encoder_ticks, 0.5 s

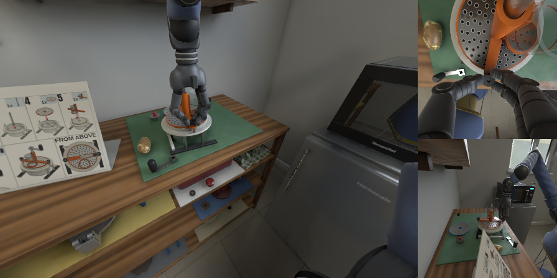R joints 150 23 -121 120 -58 44 -103, 580 -45 142, 0 1 -100, 31 -95 0, 13, tips 0 -19 176, 15 15 177, -15 19 178. Torso joints 398. Base. Camera 140 -21 387, 78 -15 -61, -20 -98 0
3750,2309,668,3415,1389,2549,873,13,0,-19,176,15,15,177,-15,19,178,398,0,0,2048

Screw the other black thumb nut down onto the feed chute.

3714,2330,715,3412,1335,2537,1485,0,0,0,167,15,-1,170,-15,1,171,398,0,0,2048
